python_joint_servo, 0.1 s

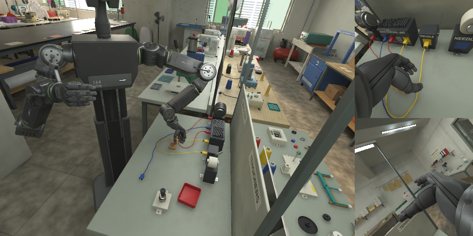R joints 19 27 -8 137 49 -40 76, 466 -78 563, 21 98 2, 92 -20 33, 81, tips 13 -10 103, 18 89 104, 3 90 105, -11 90 102, -24 88 86. L joints 71 63 -131 129 -152 81 18, 302 309 115, 33 -19 -93, 16 -95 25, 33, tips 13 -17 104, 18 -62 105, 3 -62 105, -10 -62 102, -23 -64 92. Torso joints 871. Base. Camera 1001 -85 798, -74 39 -54, 42 90 8
right.servo_j([0.324, 0.476, -0.141, 2.390, 0.860, -0.694, 1.325])
right.gripper.move(0.081)
right.move_thumb(0.013, -0.010, 0.103)
right.move_index(0.018, 0.089, 0.104)
right.move_middle(0.003, 0.090, 0.105)
right.move_ring(-0.011, 0.090, 0.102)
right.move_little(-0.024, 0.088, 0.086)
left.servo_j([1.243, 1.099, -2.291, 2.257, -2.656, 1.415, 0.308])
left.gripper.move(0.033)
left.move_thumb(0.013, -0.017, 0.104)
left.move_index(0.018, -0.062, 0.105)
left.move_middle(0.003, -0.062, 0.105)
left.move_ring(-0.010, -0.062, 0.102)
left.move_little(-0.023, -0.064, 0.092)
torso.move(0.871)
base.move(0.000, 0.000, 0.000)

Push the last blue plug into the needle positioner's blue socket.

right.servo_j([0.324, 0.478, -0.140, 2.391, 0.862, -0.694, 1.324])
left.servo_j([1.294, 0.845, -2.350, 2.218, -2.660, 1.428, 0.283])
left.move_thumb(0.012, -0.017, 0.104)
left.move_index(0.018, -0.063, 0.105)
left.move_ring(-0.010, -0.061, 0.102)
